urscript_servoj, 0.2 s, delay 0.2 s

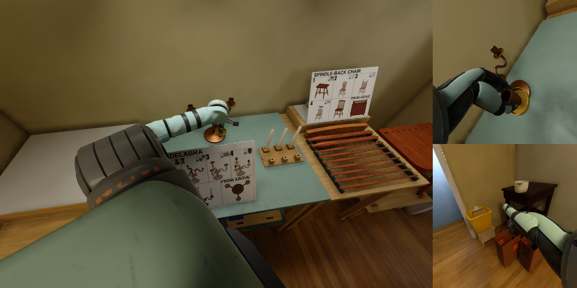R joints -28 44 44 99 55 -54 89, 277 -708 336, 74 6 -67, 8 -100 0, 0, tips 54 81 67, 19 68 88, 4 70 94. L joints 1 53 -6 95 44 -83 85, 404 529 203, -1 3 -100, -68 -74 -2, 24, tips 14 -21 104, 20 -57 105, 5 -58 105. Torso joints 417. Base. Head 54 50. Camera 37 61 786, 37 52 -77, 81 -59 0
servoj([-0.4825, 0.7714, 0.7701, 1.7251, 0.9683, -0.9348, 1.5564]) # right
rq_move(255) # right
set_thumb([0.054, 0.081, 0.067]) # right
set_index([0.019, 0.068, 0.088]) # right
set_middle([0.004, 0.070, 0.094]) # right
servoj([0.0201, 0.9301, -0.0972, 1.6646, 0.7644, -1.4504, 1.4846]) # left
rq_move(180) # left
set_thumb([0.014, -0.021, 0.104]) # left
set_index([0.020, -0.057, 0.105]) # left
set_middle([0.005, -0.058, 0.105]) # left
set_torso([0.417])
set_base([0.000, 0.000, 0.0000])
set_head([0.9432, 0.8732])

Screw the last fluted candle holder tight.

servoj([-0.4812, 0.7705, 0.7688, 1.7247, 0.9657, -0.9350, 1.5570]) # right
servoj([-0.0077, 1.2290, -0.2754, 1.5054, 1.3968, -0.7427, 0.2044]) # left
rq_move(228) # left
set_thumb([0.014, -0.032, 0.102]) # left
set_index([0.019, -0.054, 0.105]) # left
set_middle([0.005, -0.054, 0.104]) # left
set_base([0.000, 0.000, 0.0003])
set_head([0.9415, 0.8730])
